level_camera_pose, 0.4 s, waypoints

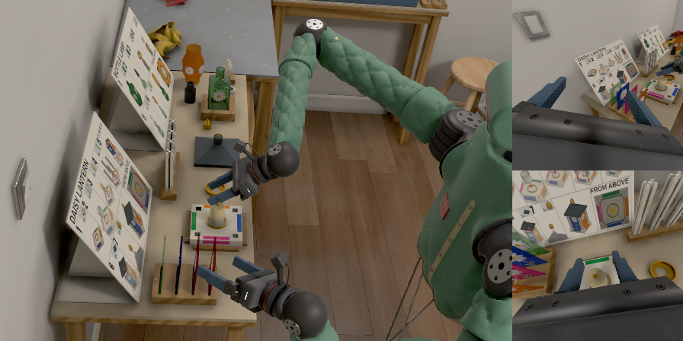R -4 1234 1421, -82 58 -3, -3 0 100, 52. L 24 1077 1010, -77 11 62, 60 43 67, 110. Camera 2115, 6 63 78, 100 -9 0
R499809605418558497497500600052 L506769503423511562560543567110

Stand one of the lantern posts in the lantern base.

R473795634418557497497500600034
